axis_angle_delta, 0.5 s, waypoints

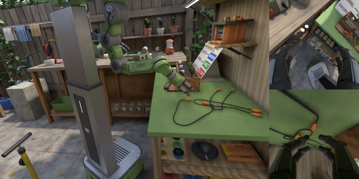R 222 -584 68, 51 -45 -73, 65 76 -2, 24, tips 18 -20 147, 18 20 147, -18 20 146, -18 -20 146. L 551 223 228, 37 -47 -80, -39 -86 32, 126, tips 18 74 147, 18 -74 147, -18 -74 147, -18 74 147. Base. Camera -602 -886 451, 69 61 -38, 63 -77 -9

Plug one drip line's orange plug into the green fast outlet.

right position: 0.2 -0.1 0.4; rotation: -0.39 -0.49 -0.78 11.9; gripper: 2.4; thumb: 0.0 0.0 0.0; index: 0.0 0.0 0.0; middle: 0.0 0.0 0.0; ring: 0.0 0.0 0.0
left position: 0.0 0.0 0.0; rotation: -0.28 0.95 -0.13 0.1
base: 0.0 0.0 0.0
